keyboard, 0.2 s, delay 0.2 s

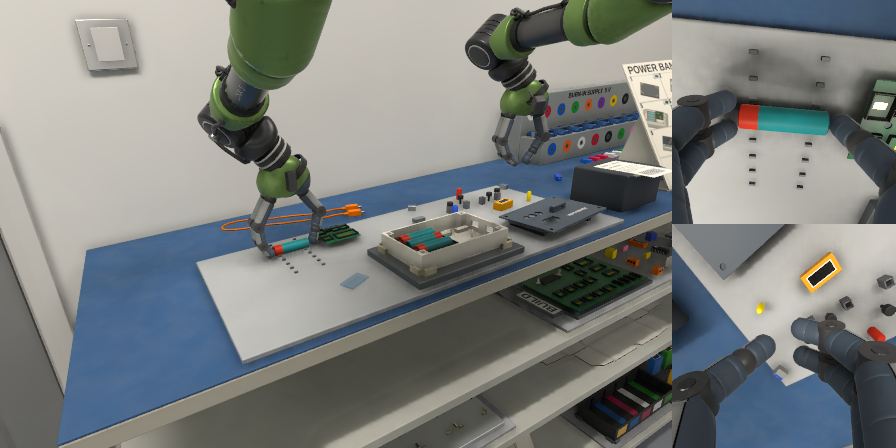R 367 203 842, 0 100 0, -100 0 -2, 12, tips 0 -15 145, 12 14 146, -12 14 146. L -100 281 658, -1 100 0, 89 1 46, 68, tips 0 43 145, 12 -42 147, -12 -42 146. Base. Camera 308, -3 36 93, 100 7 0

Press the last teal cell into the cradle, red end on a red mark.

L> x22 thumb 0 -6 -1 middle 0 2 0
